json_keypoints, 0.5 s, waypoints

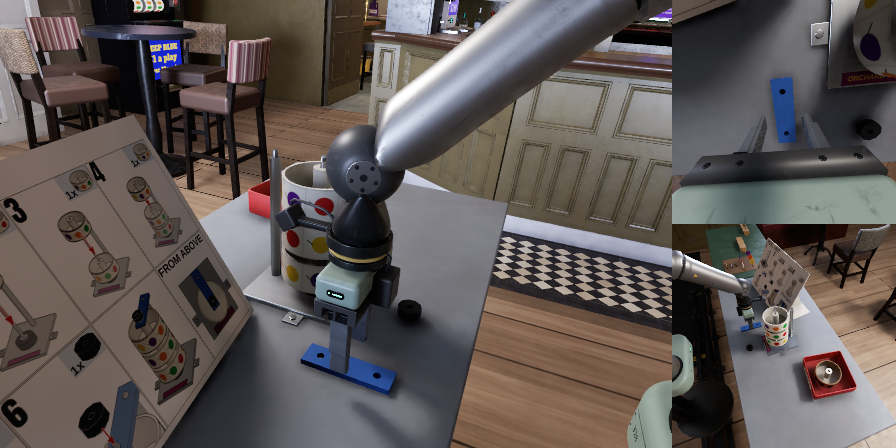R 485 100 40, 0 1 -100, -1 -100 -1, 50. Camera 350 503 410, 33 -83 -45, -92 -40 5
{"arm": {"points": [485.3, 99.4, 160.1, 485.6, 135.5, 40.3, 484.8, 65.0, 39.8]}}

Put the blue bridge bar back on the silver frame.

{"arm": {"points": [485.4, 97.6, 134.6, 485.6, 133.8, 14.9, 484.9, 63.3, 14.4]}}
